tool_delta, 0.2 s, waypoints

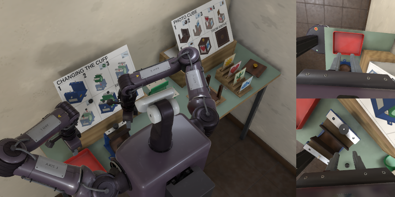R -66 1392 1001, 1 100 0, 4 0 100, 39. L -296 1287 773, 0 100 0, -63 0 77, 26. Base. Camera 1572, 2 77 64, 100 -2 0

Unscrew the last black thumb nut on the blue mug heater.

R543501500500500538500 L500500500 B500500500
